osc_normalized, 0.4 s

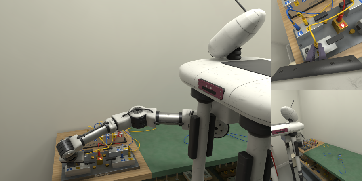R 502 627 77, 64 -16 -75, -25 -97 -1, 13. Base. Camera -588 589 774, 93 -24 -29, -26 -97 -2

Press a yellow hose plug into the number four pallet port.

[0.000, 0.001, -0.046, 0.000, 0.000, 0.000, 1.00, 0.000, 0.000, 0.000]
